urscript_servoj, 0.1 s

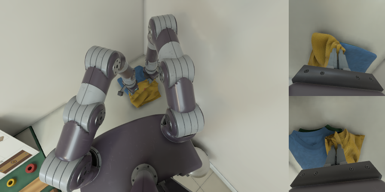R joints 8 57 11 99 0 14 -119, 447 -245 79, -1 0 -100, -93 -36 1, 8. L joints -40 70 -10 98 0 21 -27, 402 -95 88, 1 -1 -100, 92 40 1, 8. Torso joints 822. Base. Camera 0 -25 876, 40 -16 -90, -37 -93 0
servoj([0.1427, 0.9959, 0.1893, 1.7225, -0.0027, 0.2388, -2.0786]) # right
rq_move(235) # right
servoj([-0.6929, 1.2166, -0.1705, 1.7049, -0.0001, 0.3737, -0.4712]) # left
rq_move(235) # left
set_torso([0.822])
set_base([0.000, 0.000, 0.0000])

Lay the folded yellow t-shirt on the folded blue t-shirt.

servoj([0.1412, 1.0129, 0.1920, 1.7094, -0.0026, 0.2318, -2.0767]) # right
rq_move(243) # right
servoj([-0.6905, 1.2171, -0.1668, 1.7096, 0.0004, 0.3663, -0.4741]) # left
set_base([0.000, 0.000, -0.0003])
